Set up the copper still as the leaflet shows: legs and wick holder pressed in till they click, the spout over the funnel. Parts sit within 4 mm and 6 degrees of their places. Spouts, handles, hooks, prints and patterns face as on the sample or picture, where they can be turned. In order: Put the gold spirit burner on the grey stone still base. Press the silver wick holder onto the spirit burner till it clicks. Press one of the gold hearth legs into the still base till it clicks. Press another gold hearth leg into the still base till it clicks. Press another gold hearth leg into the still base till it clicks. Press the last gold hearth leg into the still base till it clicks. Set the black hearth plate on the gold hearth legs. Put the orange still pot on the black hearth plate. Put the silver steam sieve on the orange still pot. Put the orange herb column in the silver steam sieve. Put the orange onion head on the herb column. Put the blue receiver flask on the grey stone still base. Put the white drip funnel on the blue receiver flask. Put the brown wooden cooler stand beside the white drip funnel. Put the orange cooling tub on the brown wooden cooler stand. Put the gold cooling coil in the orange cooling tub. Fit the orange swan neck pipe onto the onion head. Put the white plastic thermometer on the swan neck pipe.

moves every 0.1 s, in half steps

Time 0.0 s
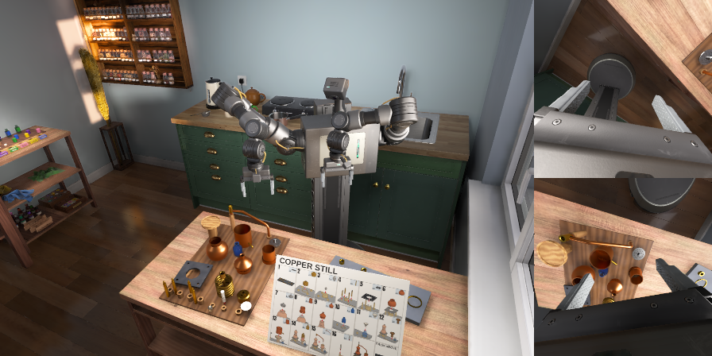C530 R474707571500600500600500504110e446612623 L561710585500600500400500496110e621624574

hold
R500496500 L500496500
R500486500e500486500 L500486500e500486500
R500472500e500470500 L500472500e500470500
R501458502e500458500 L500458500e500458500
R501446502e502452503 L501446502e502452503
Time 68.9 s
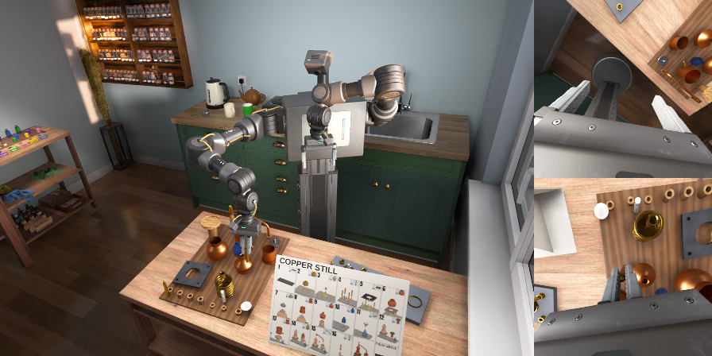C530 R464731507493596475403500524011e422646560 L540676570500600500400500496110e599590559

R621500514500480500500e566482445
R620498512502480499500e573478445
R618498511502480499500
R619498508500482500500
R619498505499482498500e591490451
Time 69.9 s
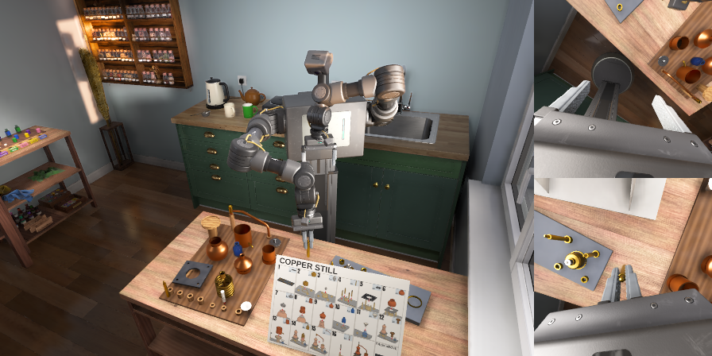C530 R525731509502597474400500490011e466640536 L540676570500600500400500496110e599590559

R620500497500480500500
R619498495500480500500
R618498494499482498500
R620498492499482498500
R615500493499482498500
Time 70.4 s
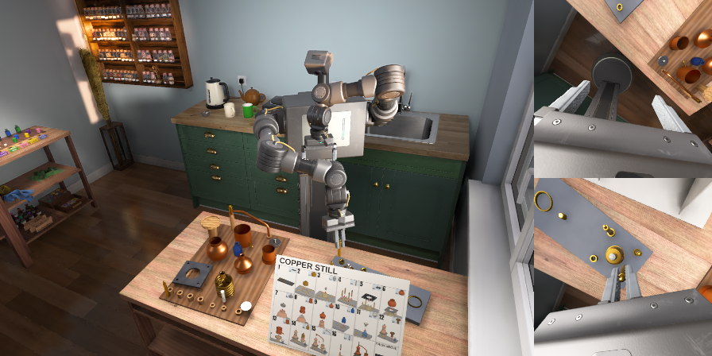C530 R555731507506597475403500474011e492642533 L540675570500600500400500496110e599590559

R608504491499482498500
R591526494500484500500
R576548495500488500500
R555560496499492498500
R535558496499494498500
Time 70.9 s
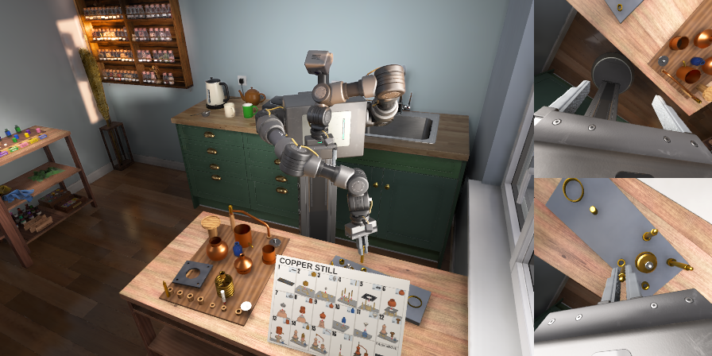C530 R575740505509597476407500464011e513649537 L540675570500600500400500496110e599590559

R518546497
R506530498
R500514500
hold
hold
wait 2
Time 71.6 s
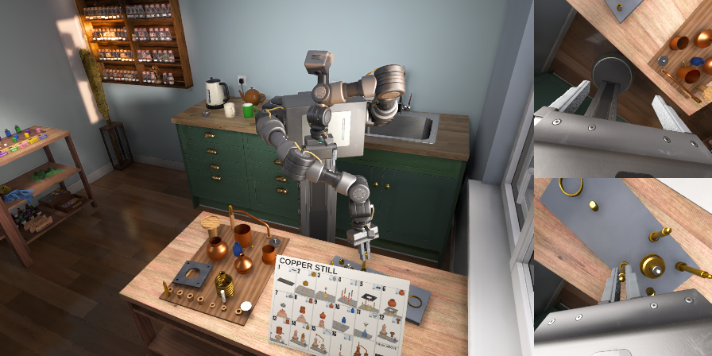C530 R576746505510597476407500462011e516654538 L540676570500600500400500496110e599590559

R501508502
R502516503
R502522503
R500522500
R500522500
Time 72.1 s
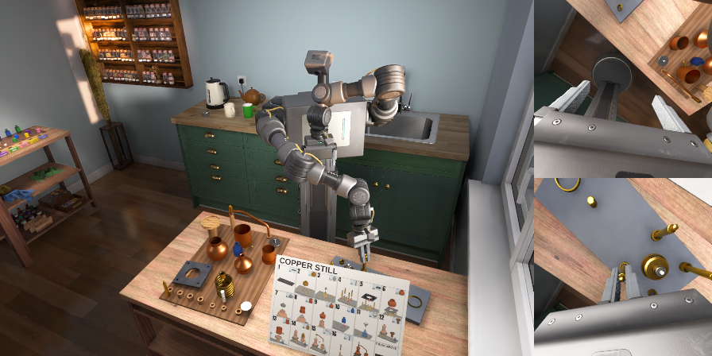C530 R576750505510597476407500462011e517657538 L540675570500600500400500496110e599590559

R500522500
R500522500
R499530498
R499538498
R500546497
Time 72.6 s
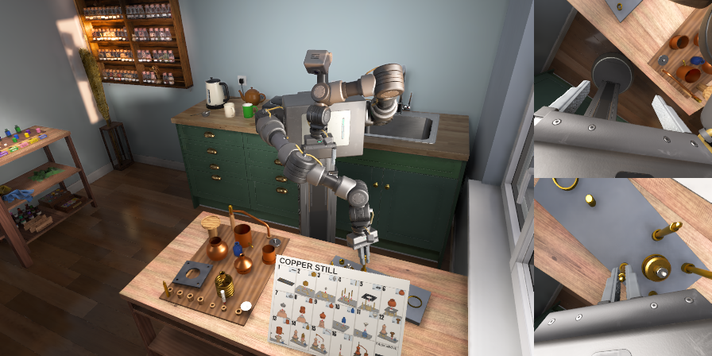C530 R576752505510596475407500463011e517659539 L539675571500600499400500496110e599590559

hold
hold
hold
R499532498
R499518498
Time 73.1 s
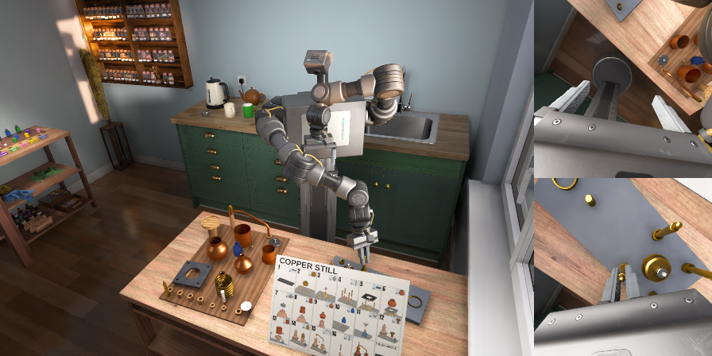C530 R576752505510596475407500463011e518659539 L539675571500600500400500496110e599590559

R499506498
R500496500
R500494500
hold
hold
hold
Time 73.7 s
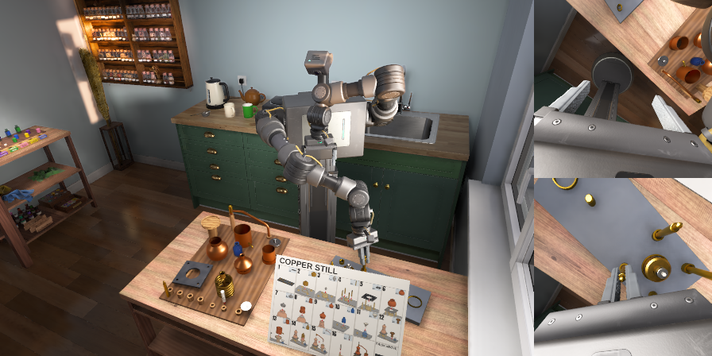C530 R576752505510596475407500462011e517659538 L540675570500600500400500496110e599590559

hold
R500494500501500502510
R500494500501500502509
hold
hold
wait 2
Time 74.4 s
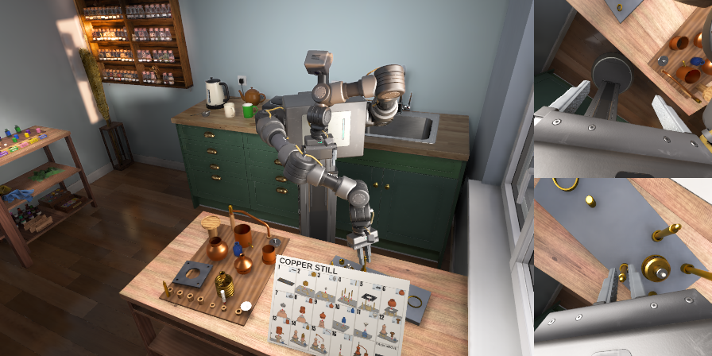C530 R576751505510596475407500462020e517658539 L540675570500600500400500496110e599590559

hold
R498502501
R498502501
hold
hold
R500486500
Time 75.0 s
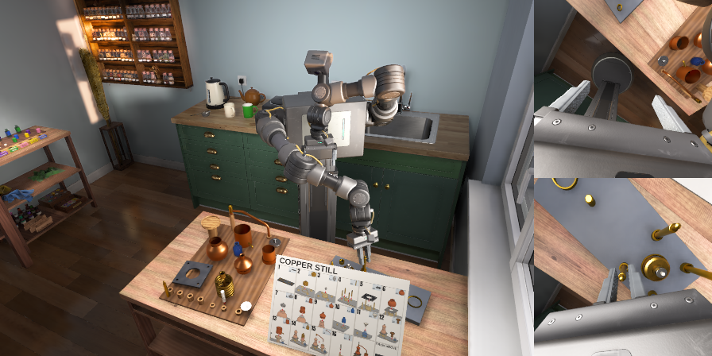C530 R576751505509597476407500462020e517658539 L540675570500600500400500496110e599590559

R498470501
R494452499
R483444498500502500504
R459442496
R432448493499504498500
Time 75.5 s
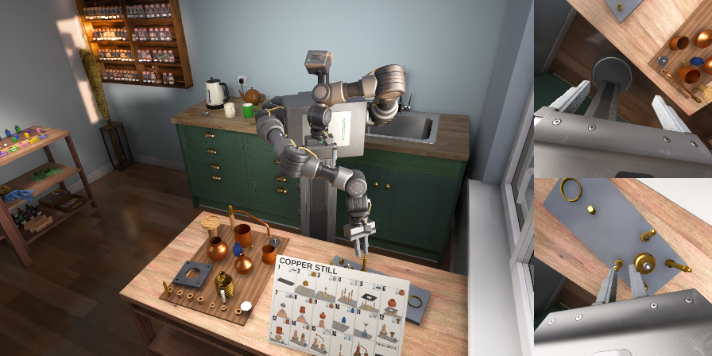C530 R571739505509597476407499463024e512650536 L540675570500600500400500496110e599590559

R408466492499508498500
R394484490499510498500
R389494489500508500500
R386496488500508500500
R386498491500508500500e398486502
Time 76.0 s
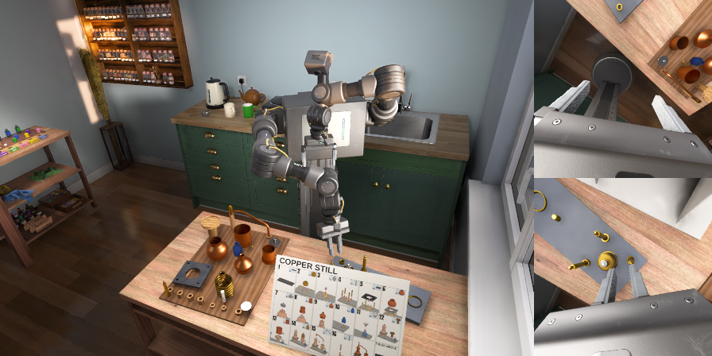C530 R544735502508596474405500470024e486646533 L540675570500600500400500496110e599590559

R386496491497510500500e396488508
R384496490497510500500e400488513
R387496490497508500500e397496520
R386496488498508501500e402494526
R387498490500510500500e405496530 Le500500500
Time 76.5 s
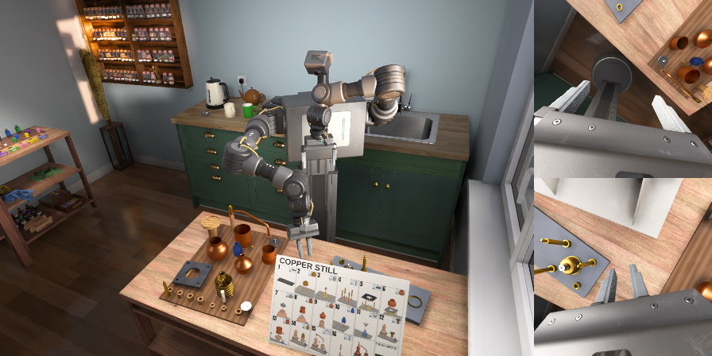C530 R515734500506595471402500478024e460643537 L540676570500600500400500496110e599590559

R386498488500510500500
R388492487497508500500
R386500491497508500500
R386494491497510500500
R387494490497510500500
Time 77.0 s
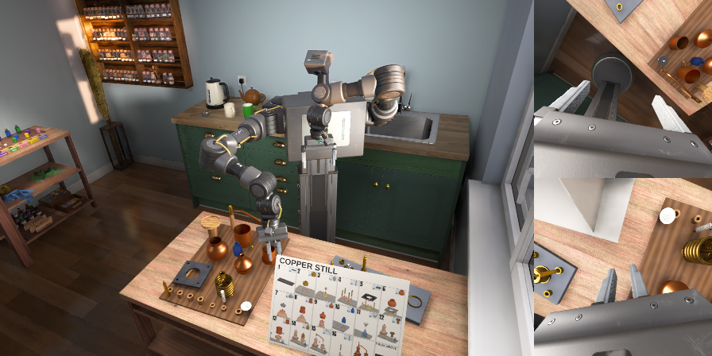C530 R486733498505595469401500486024e437643548 L540676570500600500400500496110e599590559

R387496490498508501500e432496546
R386496488498508501500e438496547
R386496488497510500500e442492549
R386498491497510500500e446500548
R386494488497508500500
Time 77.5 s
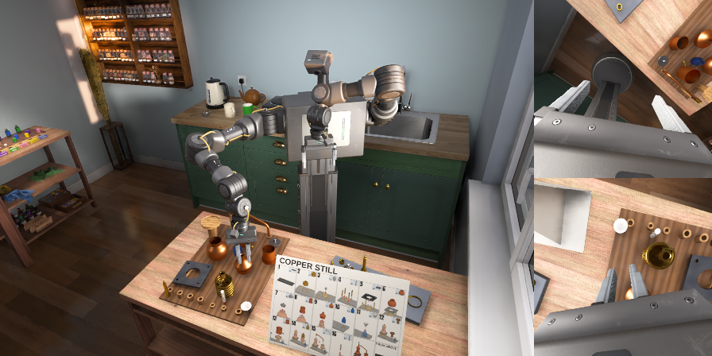C530 R457732495502594467400500494024e421642561 L540676570500600500400500496110e599590559

R387494490498508501500
R389494489498510501500
R389496489497510500500
R389496489497508500500
R386496491498508501500
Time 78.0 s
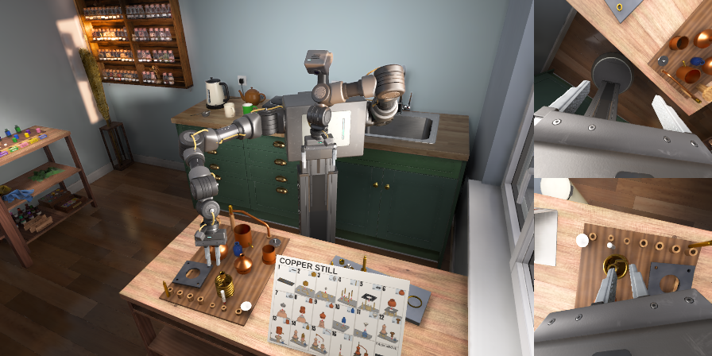C530 R429731493500594466400500501024e412644571 L540675570500600500400500496110e599590559

R384494490498510501500
R386496488497510500500
R387496490497510500500e498500507
R387496490497508502500
R389496489497508502500
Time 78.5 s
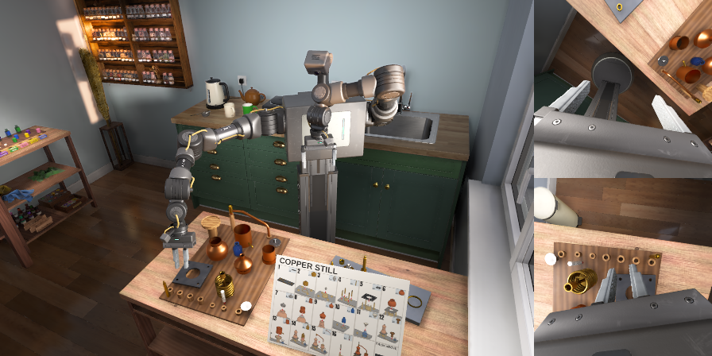C530 R399730490497593464400500509024e410644574 L540676570500600500400500496110e599590559

R400504490498508501500
R411512492498508501500
R434530495498506501500
R458542494498504501500
R480538497
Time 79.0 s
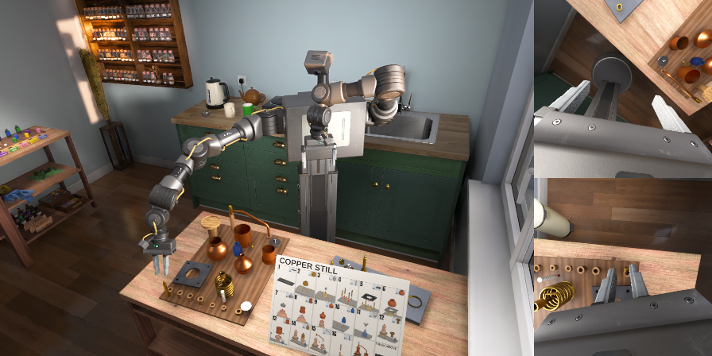C530 R382736489495593463401500514024e415651568 L540675570500600500400500496110e599590559

R492526499
R500512500
hold
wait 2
R500500500
hold
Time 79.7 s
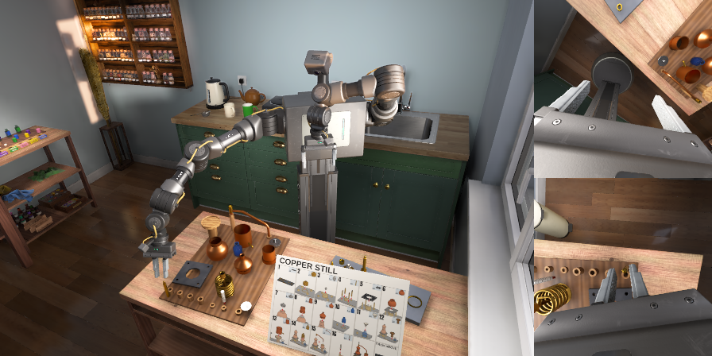C530 R381739489495593463401500514024e416654566 L540676570500600500400500496110e599590559

hold
hold
R501512502
R501528502
R500544500
R500552500
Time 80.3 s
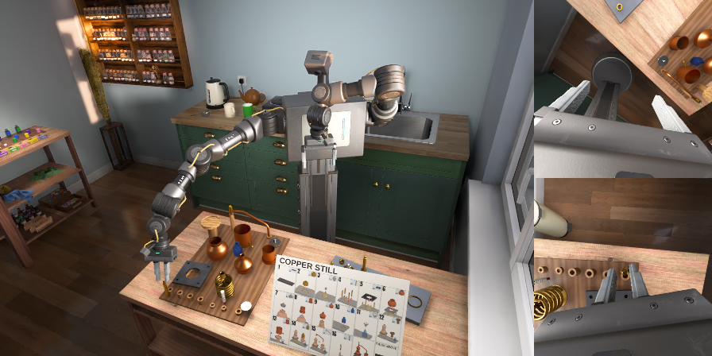C530 R381745489495593463401500514024e417657565 L540675570500600500400500496110e599590559

R500550500
R500540500
R500530500
R501522502
hold
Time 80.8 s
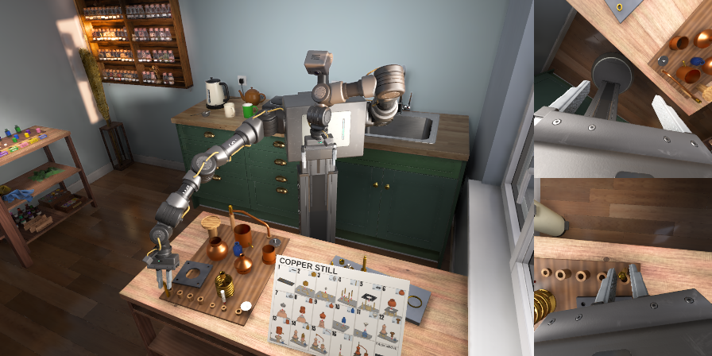C530 R381754489495593463401500514024e422665563 L540675570500600500400500496110e599590559

R500502500
hold
R500500500500500500477
hold
hold
hold
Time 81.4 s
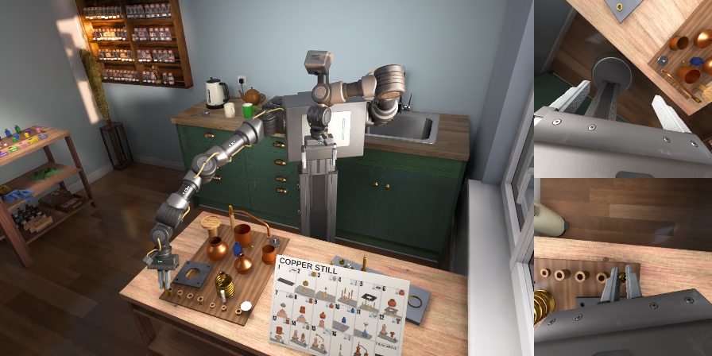C530 R381754489495593463401500514011e422666563 L540675570500600500400500496110e599590559

hold
hold
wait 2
R503484500
R504468502
R511448502
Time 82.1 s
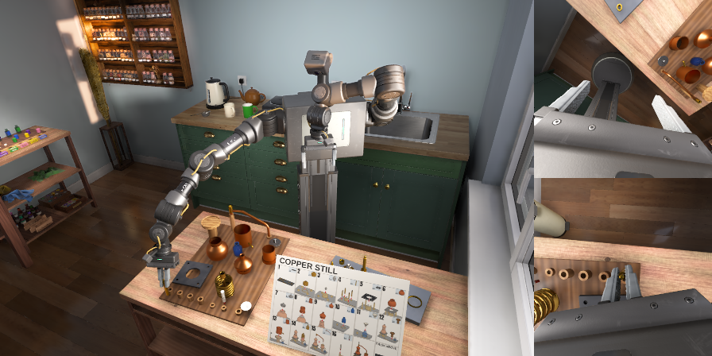C530 R382750489495593463401500514011e420663564 L539676570500600500400500496110e599590559

R525438506
R553434510
R579438515
R599446518
R607450519e474458532
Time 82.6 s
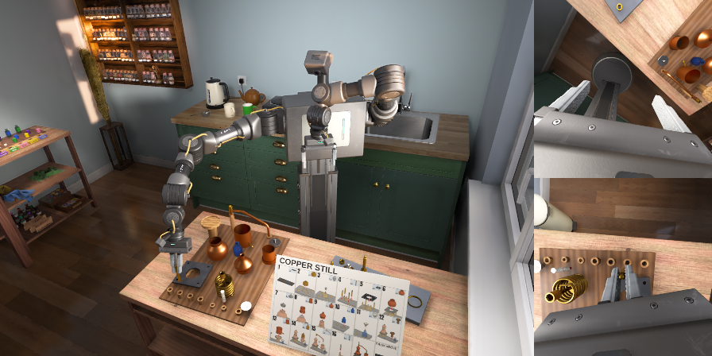C530 R399736492494593463401500514011e410649574 L540675570500600500400500496110e599590559

R609452518
R610452520
R610452520
R610454520
R610466520
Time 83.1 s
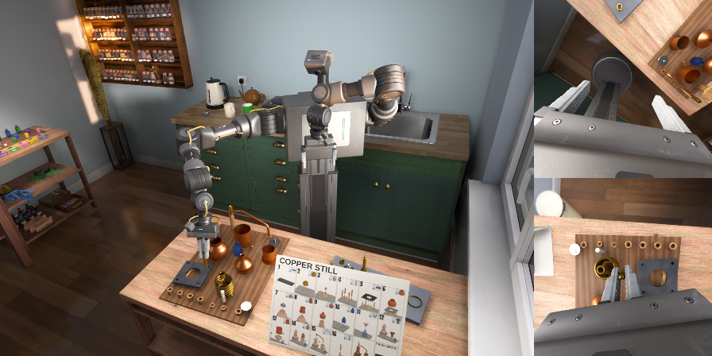C530 R426723497494593463401500514011e408642577 L540675570500600500400500496110e599590559

R610480520
R614494519e528488461
R617504519e537488452
R617510519e543492447
R617514522
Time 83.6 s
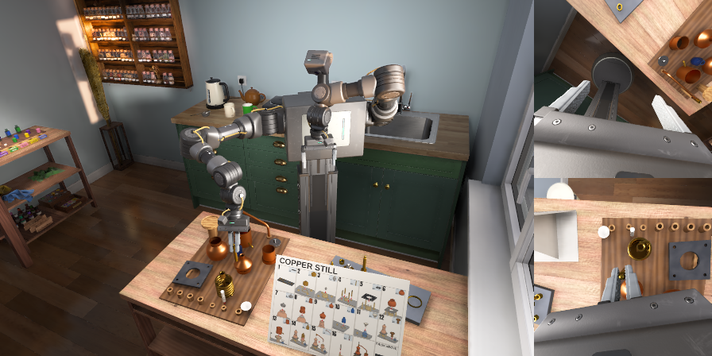C530 R454723501495593463401500514011e415640568 L540676570500600500400500496110e599590559

R617514522
R617516522
R616516520
R616516520e585502433
R618516521e593502434
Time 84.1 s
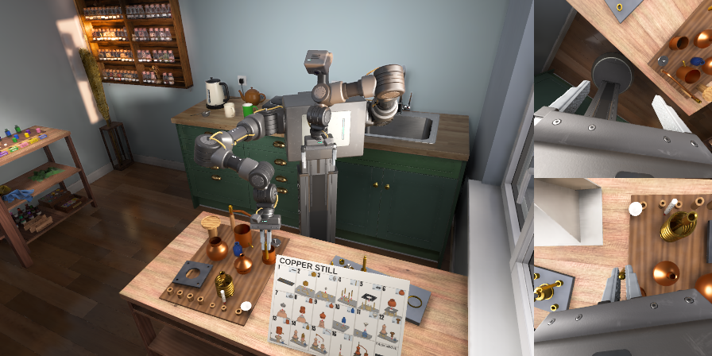C530 R484727506495593463401500514011e432641552 L540675570500600500400500496110e599590559

R618514521e606488438
R617514522e617482442
R614514522e620490450
R617514522e626490457
R617516522e632492465
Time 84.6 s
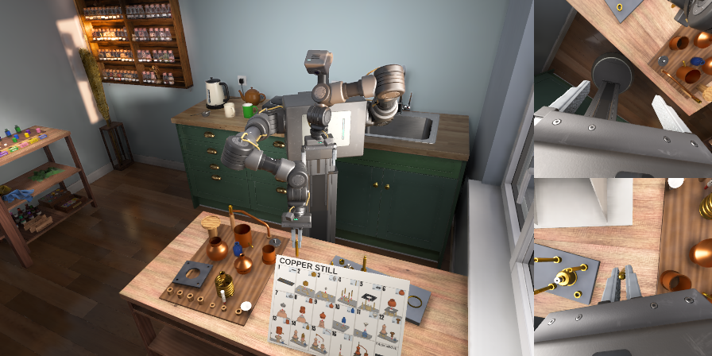C530 R513732511495593463401500514011e461638538 L540676570500600500400500496110e599590559

R616514520e629496475
R616514520e621506484
R615516523e625502493
R613514520e627498502
R609516518e622506508
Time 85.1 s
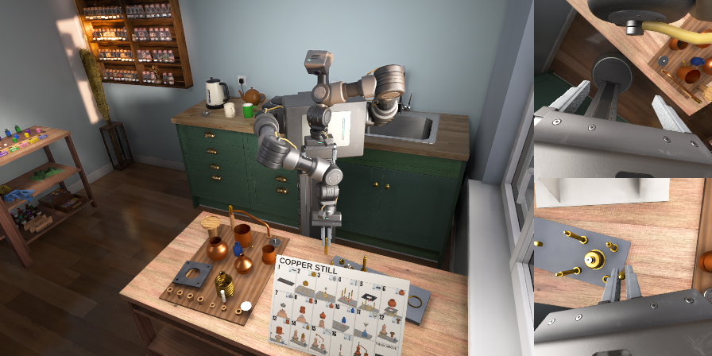C530 R543736516495593463401500514011e493638534 L540676570500600500400500496110e599590559

R599520518e600516512
R574534515
R547544509
R522540503
R507528502
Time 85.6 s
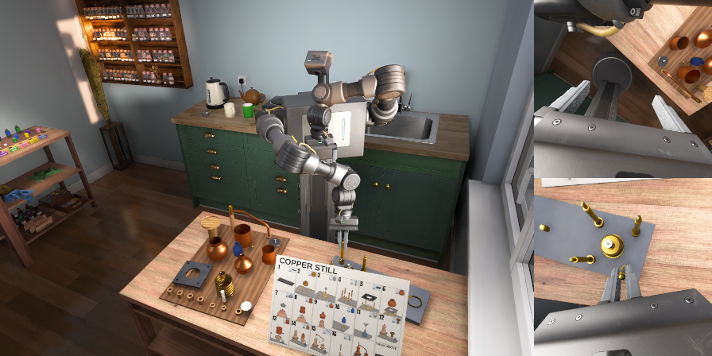C530 R557744518495593463401500514011e511645536 L540675570500600500400500496110e599590559

R501514502
hold
hold
hold
hold
R500508500
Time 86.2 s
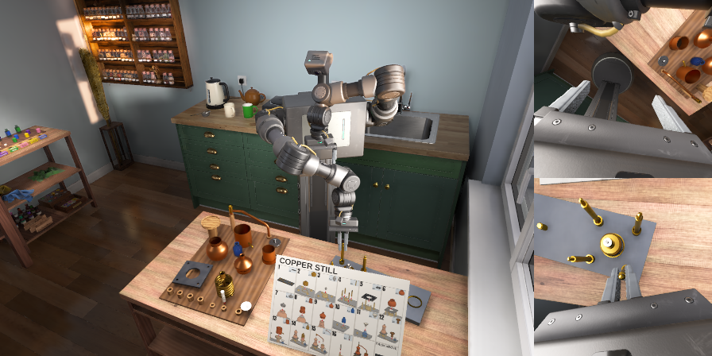C530 R557746518495593463401500514011e511647536 L540676570500600500400500496110e599590559

R500516500
R500522503
R500522503
R501522502
R500520500
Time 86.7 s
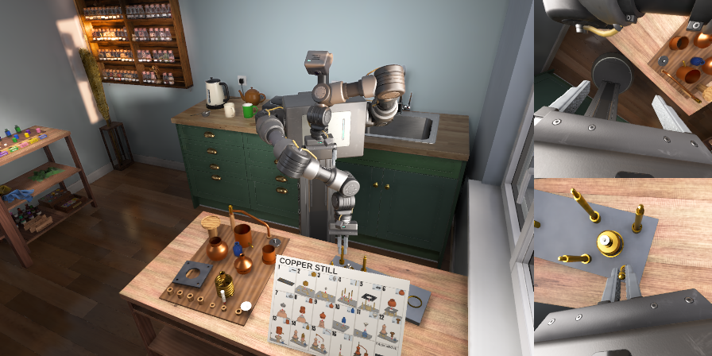C530 R557751519495593463401500514011e512651536 L540676570500600500400500496110e599590559

R500520500
R500526497
R500534497
R499540496
R499542496
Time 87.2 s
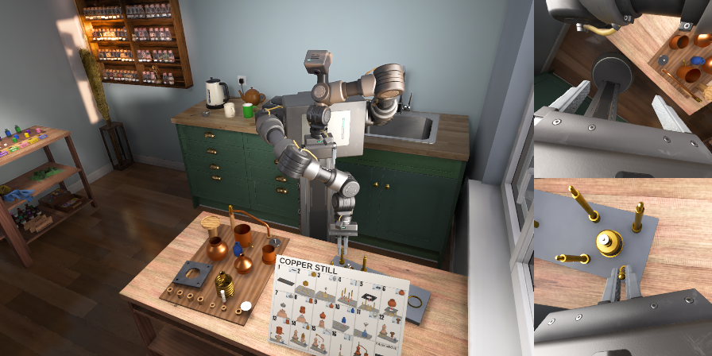C530 R557751519494592462401500514011e512652537 L539675571500600499400500496110e599590559

hold
hold
R500528497
R500516497
R502506499
R500496500
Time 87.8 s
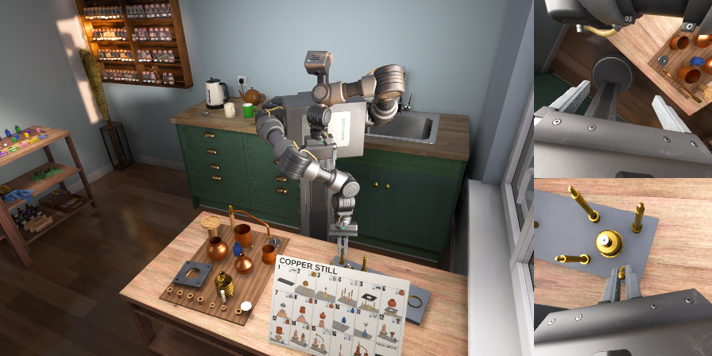C530 R557751519495592462401500514011e512652536 L540676570500600500400500496110e599591559

hold
hold
R501494502
hold
hold
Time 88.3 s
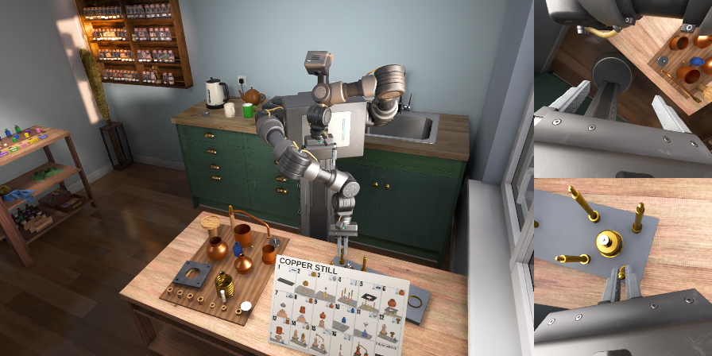C530 R557751519495593462401500514011e512652536 L540675570500600500400500496110e600590559

R501496502500500500510
hold
R501496502
hold
hold
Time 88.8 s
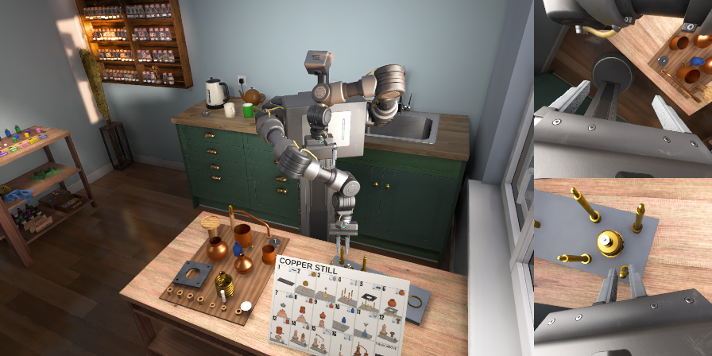C530 R557751519495592462401500514021e512651536 L540675570500600500400500496110e599590559

hold
hold
hold
R500486500
R497472500
R493454498502500499500e489458496
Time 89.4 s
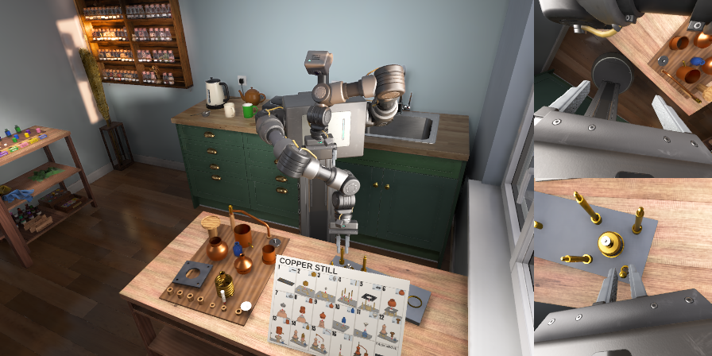C530 R557748519495593462401500514021e511649536 L540675570500600500400500496110e599590559

R482444496503500500525
R459442489503502500500
R437452483504502499500
R414472475507504500500
R401494472509504498500
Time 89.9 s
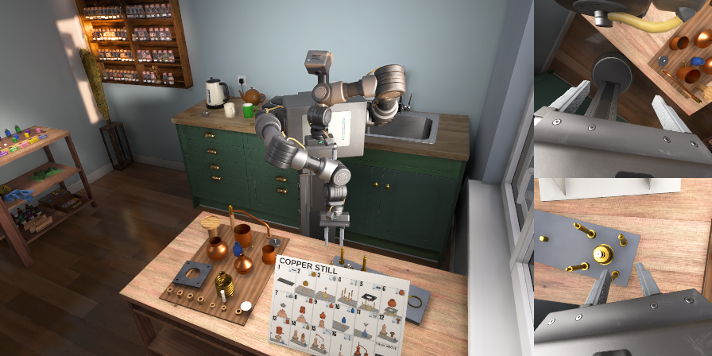C530 R545736515495594466401500515046e498639534 L540675570500600500400500496110e599590559

R391506472509504498500
R389508473509504498500e388496502
R391508475509504498500e396492508
R395506477509504498500e400498513
R392508479509502498500e399502519
